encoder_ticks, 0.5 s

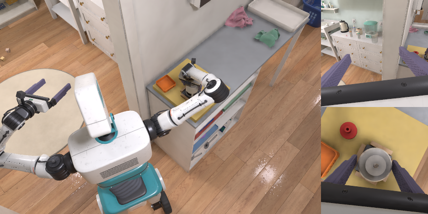R joints 18 128 -42 119 -85 48 65, 329 -576 116, 23 -27 -94, -77 -64 0, 91. L joints 84 59 -16 135 95 -80 -137, 373 133 477, 70 -65 -29, -66 -75 9, 128. Torso joints 364. Base. Camera -515 -32 1413, 51 -20 -84, -41 -91 -4
2254,3505,1571,3398,1078,2590,2788,91,3002,2715,1863,3580,3128,1138,488,128,364,0,0,2048

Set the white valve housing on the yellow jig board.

2267,3518,1581,3397,1104,2608,2768,65,3001,2717,1865,3580,3129,1139,488,128,364,0,0,2048
